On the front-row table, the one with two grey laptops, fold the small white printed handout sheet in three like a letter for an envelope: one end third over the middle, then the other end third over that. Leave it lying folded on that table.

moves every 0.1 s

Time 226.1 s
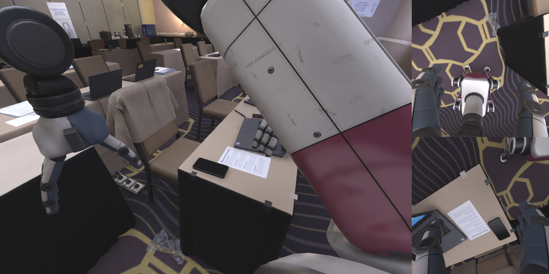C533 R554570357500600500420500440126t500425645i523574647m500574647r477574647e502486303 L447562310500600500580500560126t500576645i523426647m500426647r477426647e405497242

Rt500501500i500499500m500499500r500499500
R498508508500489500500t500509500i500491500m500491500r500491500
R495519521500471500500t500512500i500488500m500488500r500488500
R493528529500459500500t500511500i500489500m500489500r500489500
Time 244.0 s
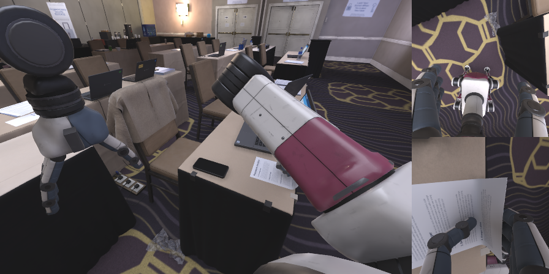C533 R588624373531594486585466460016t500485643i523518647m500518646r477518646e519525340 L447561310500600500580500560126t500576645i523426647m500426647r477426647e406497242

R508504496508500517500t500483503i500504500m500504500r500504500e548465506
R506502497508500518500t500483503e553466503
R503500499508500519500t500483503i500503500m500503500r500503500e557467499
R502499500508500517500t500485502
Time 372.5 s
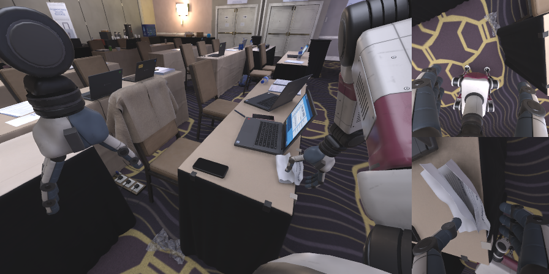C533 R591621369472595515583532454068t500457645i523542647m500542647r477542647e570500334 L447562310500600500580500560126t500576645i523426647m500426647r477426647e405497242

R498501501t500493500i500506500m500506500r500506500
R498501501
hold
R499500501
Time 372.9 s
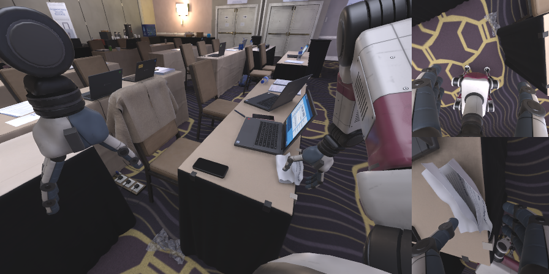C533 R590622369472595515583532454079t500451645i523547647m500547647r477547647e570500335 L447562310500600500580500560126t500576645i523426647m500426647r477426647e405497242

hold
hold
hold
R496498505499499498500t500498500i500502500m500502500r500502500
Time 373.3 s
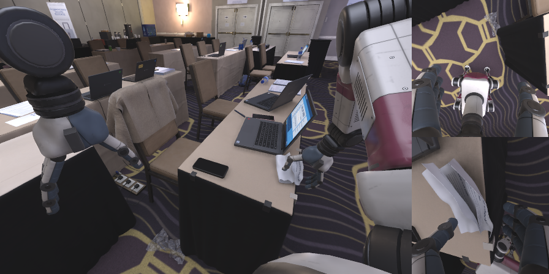C533 R590622370473595515583531454080t500450645i523548647m500548647r477548647e570500335 L447562310500600500580500560126t500576645i523426647m500426647r477426647e405497242

R492496509498498496500
R488497511498499496500
R488499509
R487500509500500500500
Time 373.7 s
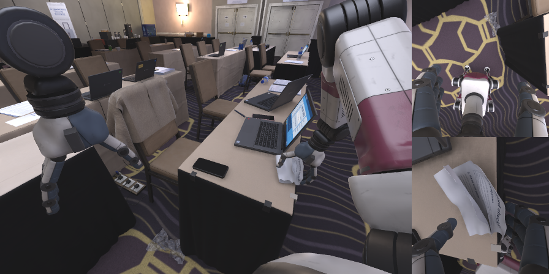C533 R585621374476596513585527454083t500449645i523549647m500549647r477549647e562501336 L447562310500600500580500560126t500576645i523426647m500426647r477426647e405497242

R486500508
R486500508
R486500508t500502500r500501500e494499500
R485500508t500505500i500499500m500498500r500499500
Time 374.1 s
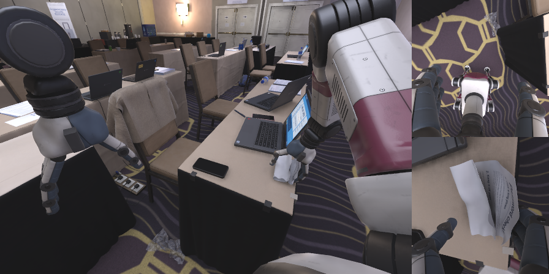C533 R580621377476596513585527454083t500449645i523549647m500549647r477549647e559501337 L447561310500600500580500560126t500576645i523426647m500426647r477426647e405497242

R485500508t500501500m500499500
R485500508t500503500r500500499
R487499507500500499500t500506500i500498500m500497500r500498500
R491497504499501498500t500499500i500500499m500499500r500500499
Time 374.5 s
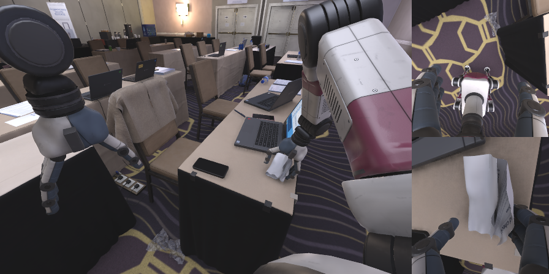C533 R574620380477596513585526454078t500452645i523548647m500548647r477548647e554501337 L447561310500600500580500560126t500576645i523426647m500426647r477426647e405497242

R495494500498502497500t500501500i500497500m500497500r500497500
R499494497498502497500i500499500m500499500r500498500
R501495496498502496500i500497500m500497500r500497500
R502495497497502495500i500499500m500499500r500499500
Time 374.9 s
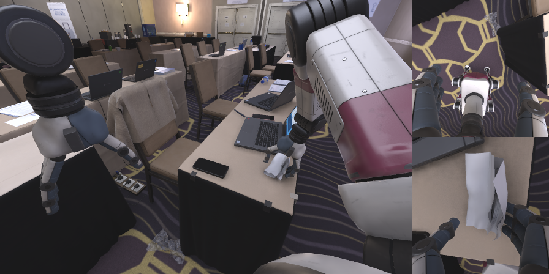C533 R573618379482598511585521451076t500453645i523546647m500546647r477546647e548500336 L447561310500600500580500560126t500576645i523426647m500426647r477426647e405497242

R501495497497502494500t500504500i500497500m500497500r500497500
R501496498497502494500t500503500i500495500m500496500r500495500
R501496498496502494500t500503500m500495500
R501496498495502494500t500504500i500495500m500495500r500495500
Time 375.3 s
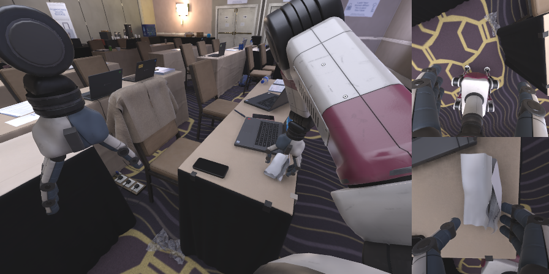C533 R574616378492600505584510447068t500456645i523542647m500542647r477542647e540501336 L447561310500600500580500560126t500576645i523426647m500426647r477426647e405497242

R501496497496502494500t500501500i500499500m500499500r500499500
R501498498497501496500t500504500i500498500m500498500r500498500
Ri500498500
Rr500498500
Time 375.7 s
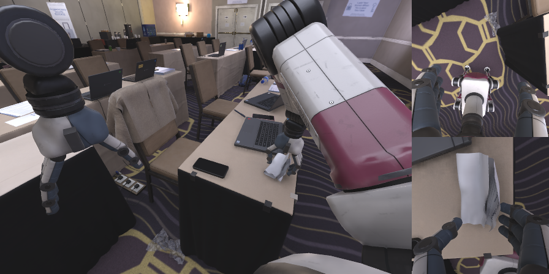C533 R574615377496600502584504446063t500459645i523540647m500540647r477540647e534503336 L447561310500600500580500560126t500576645i523426647m500426647r477426647e405497242

hold
hold
R500498501497501495500t500502500i500499500m500499500
R500496502494503490500t500505499i500497500m500497500r500497500
R499496503492504488500t500505500i500495500m500495500r500495500
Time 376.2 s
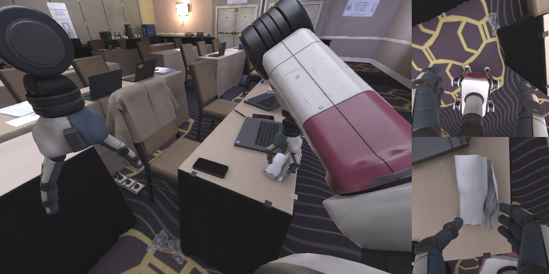C533 R575615377501600499584499445061t500460645i523539647m500539647r477539647e528506336 L447561310500600500580500560126t500576645i523426647m500426647r477426647e405497242

R499497503492504488500t500503500i500498500m500498500r500498500
R500499502492503489500t500503500i500497500m500497500r500497500
R499500502493503490500i500499500m500499500r500499500
R498502503493504491500t500505499i500497499m500497499r500497499
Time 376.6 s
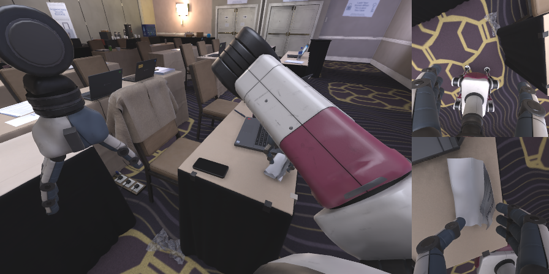C533 R575614378519597486578477442053t500465645i523535647m500535647r477535647e517516336 L447561310500600500580500560126t500576645i523426647m500426647r477426647e405497242

R498502503493504491500t500505500i500495500m500495500r500495500
R497504503492504490500t500505500i500495500m500495500r500495500
R497505503492504490500t500504500i500495500m500495500r500496500
R498509503493504491500t500504500i500495500m500495500r500495500
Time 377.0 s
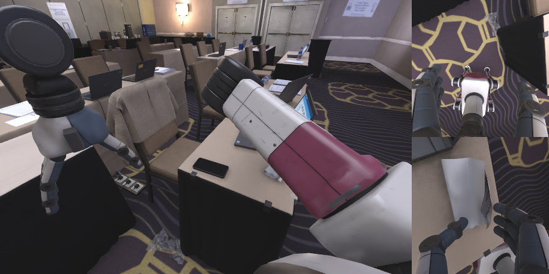C533 R574615379531591474570459441043t500470645i523530647m500530647r477530646e513527337 L447561310500600500580500560126t500576645i523426647m500426647r477426647e405497242

R499512503495503494500i500495500m500495500r500495500
R500513501497502497500i500499500m500499500r500499500
R500512500t500506499i500498500m500498500r500498500
R501510499504500504500t500501500i500499500m500499500
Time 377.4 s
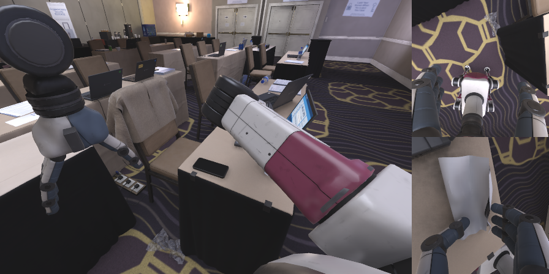C533 R574619380535588468565452441037t500472645i523527646m500527647r477527646e513535338 L447561310500600500580500560126t500576645i523426647m500426647r477426647e405497242

R502509498508499509500t500504500i500497500m500497500r500497500
R502506498511499512500t500506498i500495499m500495499r500496499
R502505498512500514500t500507498i500495499m500495499r500495499
R502505498513500514500t500507498i500495499m500495499r500495499
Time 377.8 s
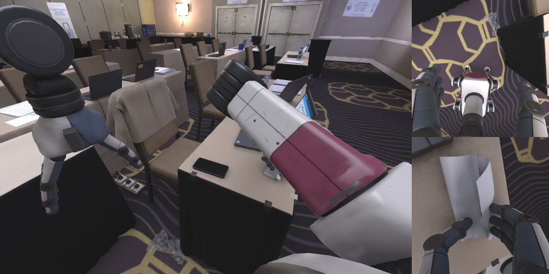C533 R574623379521596481572472436027t500478643i523523646m500523646r477524646e517526339 L447561310500600500580500560126t500576645i523426647m500426647r477426647e405497242

R503505498513499514500
R502505499513499514500t500502500
R501506499512499514500t500499501m500499500r500497500e540470502
R500505499507500509500i500500501r500498501e529481501
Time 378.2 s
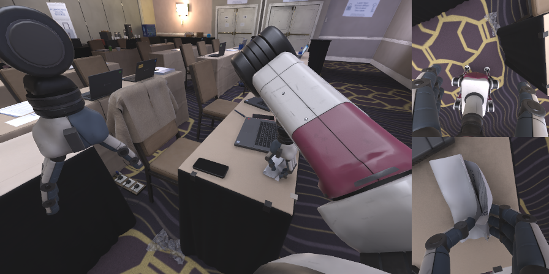C533 R575625379501600499575499434021t500482643i523520645m500520646r477521645e530513340 L447561310500600500580500560126t500576645i523426647m500426647r477426647e405497242

Rt500497502
Rm500501501r500500501
hold
hold
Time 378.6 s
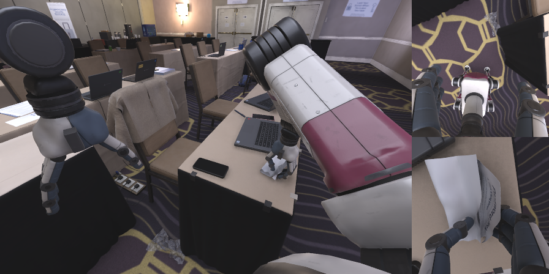C533 R575625379499600501575502434023t500479644i523519646m500520646r477520646e533511340 L447562310500600500580500560126t500576645i523426647m500426647r477426647e405497242

Rt500495501i500504501m500504501r500503501
Rt500494501i500505501m500505501r500504501
R500501500498500498500t500490500i500509501m500508501r500508501
R500500500495500494500t500491500i500510501m500509501r500509501
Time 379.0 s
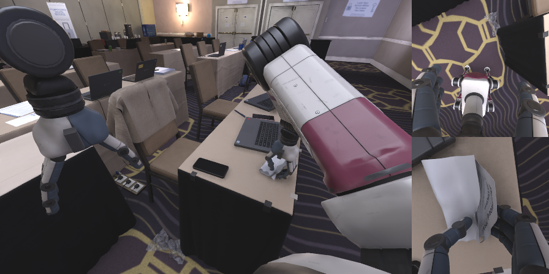C533 R575625379499600501575501434028t500477645i523521646m500522646r477521646e532512340 L447562310500600500580500560126t500576645i523426647m500426647r477426647e405497242

R500499500492500491500t500489501i500511501m500510501r500510501
R500498500492500491500t500489501i500504500m500504500r500504500
R501496499493500492500t500488501i500503500m500503500r500503500
R501493499494501493500
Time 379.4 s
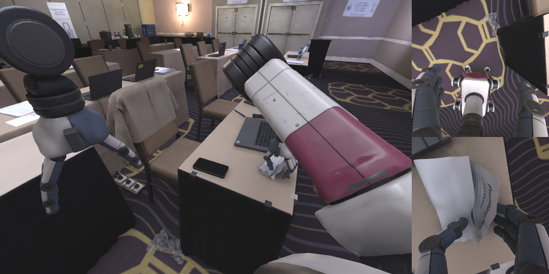C533 R575623378511599490574485435046t500467645i523531647m500531647r477531647e523518339 L447561310500600500580500560126t500576645i523426647m500426647r477426647e405497242

R500488500495501494500t500491500i500502500m500502500r500502500
R500484500497500496500t500500499
R500482500497500497500t500503500
R498482500496500496500t500505500
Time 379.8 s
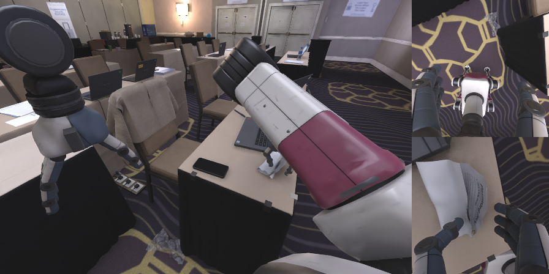C533 R576618378517598485573478435054t500461645i523532647m500532647r477532647e519519338 L447561310500600500580500560126t500576645i523426647m500426647r477426647e405497242

R495482501495499495500
R494482502495499494500
R494486503495500494500i500499500m500499500r500499500
R492492504495500494500t500504499i500497499m500497499r500497499
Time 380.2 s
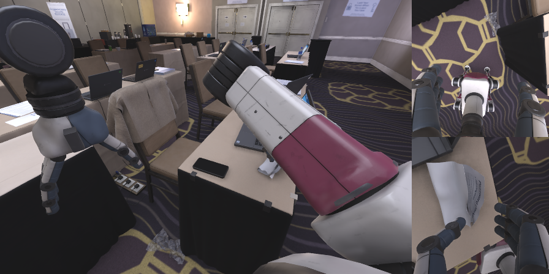C533 R574610378525594478571467438050t500465645i523533647m500532647r477532647e513520336 L447561310500600500580500560126t500576645i523426647m500426647r477426647e405497242

R491498505494500494500t500503500i500496500m500496500r500496500
R491501506494501494500t500505500i500496500m500496500r500496500
R493501504496501496500t500502500i500499500m500499500r500499500
R496501502t500502500i500498500m500499500r500499500
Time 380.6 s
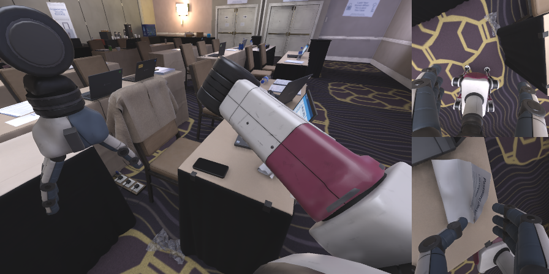C533 R570609380532590472568457440043t500468645i523529647m500529647r477529647e511526336 L447561310500600500580500560126t500576645i523426647m500426647r477426647e405497242

Rt500502500m500498500r500498500
R501501500500500500500t500505499i500497499m500497499r500497499
Rt500501500i500499500m500499500r500499500
R500500500
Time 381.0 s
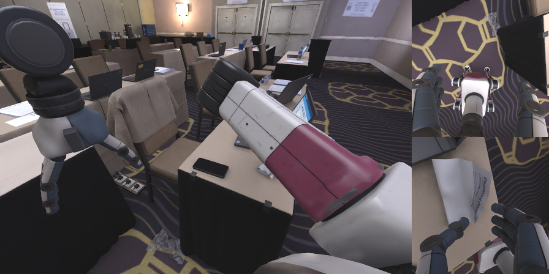C533 R570609380532590471567456440038t500471644i523527646m500527646r477527646e511526336 L447561310500600500580500560126t500576645i523426647m500426647r477426647e405497242

hold
R499501500i500501500m500501500r500501500
R497504501499502499500
R495508502499503499500
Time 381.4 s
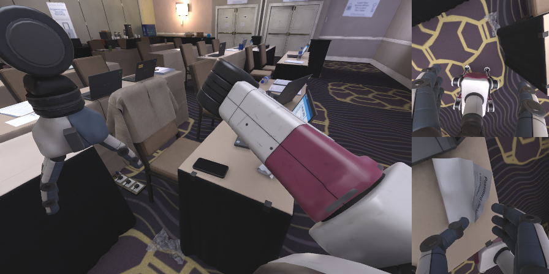C533 R569610381533590470566456440040t500471645i523528646m500528646r477528646e511527336 L447561310500600500580500560126t500576645i523426647m500426647r477426647e405497242

R494511502499504499500t500503500i500498500m500498500r500498500
R495512502t500501500i500498500m500498500r500498500
R497513501500502500500t500503500r500499500
R498513501500501500500t500499500i500501500m500501500
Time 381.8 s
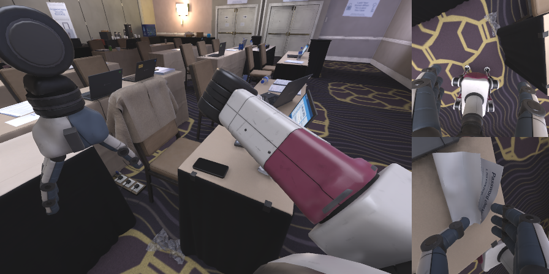C533 R567615381532589468563455437037t500472645i523526646m500526646r477526646e511531337 L447561310500600500580500560126t500576645i523426647m500426647r477426647e405497242

R500513501t500500501i500500501m500500501
R501512500501500501500t500499500i500500501
R501512499503500503500i500499500
R501511498505500505500t500501500m500499499
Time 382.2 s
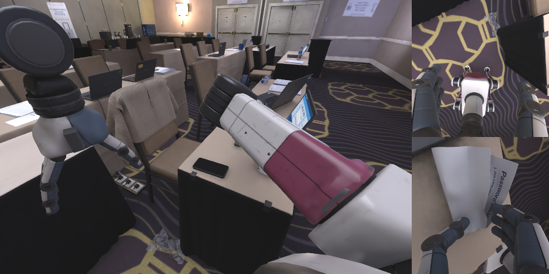C533 R567619381531590469564456437037t500472645i523527647m500527647r477526646e512534338 L447561310500600500580500560126t500576645i523426647m500426647r477426647e405497242

R501509499509500509500t500504499i500497499m500497499r500499500
R502506499512499512500t500507499i500496499m500496499r500497500
R502505498514499513500t500508498i500495499m500495499r500496499
R503505497514500514500r500496499
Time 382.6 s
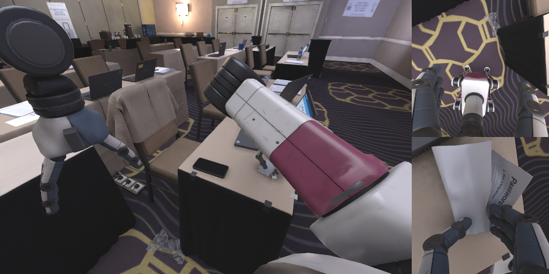C533 R568623381516598485570478432029t500477644i523523646m500523646r477524646e515525338 L447561310500600500580500560126t500576645i523426647m500426647r477426647e405497242

R503505497514500514500t500502500i500499500m500499500r500498500
R503506497513500513500t500496501i500503500m500502500r500501500
R501505498508500508500t500492502i500505501m500504501r500503501
R500505500i500505501m500505502
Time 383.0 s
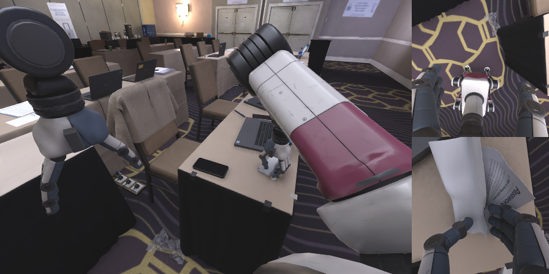C532 R568624380499600501571501430027t500477644i523522646m500522645r477524646e525513339 L447562310500600500580500560126t500576645i523426647m500426647r477426647e405497243

Ri500505501m500506502r500503501
Ri500505501m500506502
Ri500505501m500507503r500502501
Rm500507503
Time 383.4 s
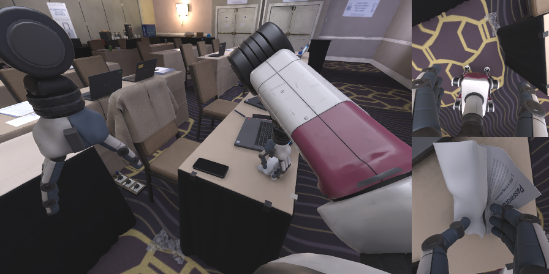C533 R568624380499600501571502430033t500473645i523525646m500523645r477526646e526513339 L447562310500600500580500560126t500576645i523426647m500426647r477426647e405497242

Ri500504501m500508503
Ri500504501m500508503r500502501
R501504499t500498500i500505501m500510503r500503501
R502504499500498500500t500499500r500502501e506498501
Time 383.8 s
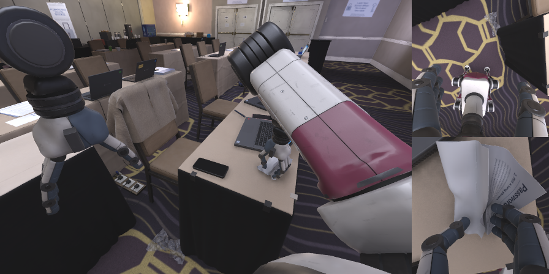C533 R568624381499600502572502430035t500472645i523527647m500525646r477527647e526513339 L447562310500600500580500560126t500576645i523426647m500426647r477426647e405497242

R503505498500497500500t500496500i500507501m500513502r500505501
Rt500499500i500505501m500511502r500503501
R504504498500498500500t500496500i500509500m500515501r500508500
R504504499500497500500t500499500i500506501m500512501r500506501
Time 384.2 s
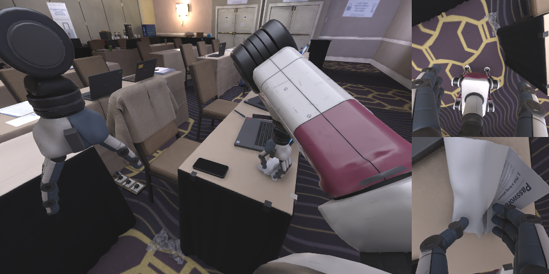C533 R569624380500600502574501433041t500470645i523530647m500529647r477529647e527512339 L447562310500600500580500560126t500576645i523426647m500426647r477426647e405497243

R504504498t500495500i500511500m500517500r500511500
R504504498501498499500t500498500i500507501m500513501r500506501
R504504498501498499500t500493500i500511500m500516500r500511500
R504504499500498499500t500497500i500507500m500511500r500508500
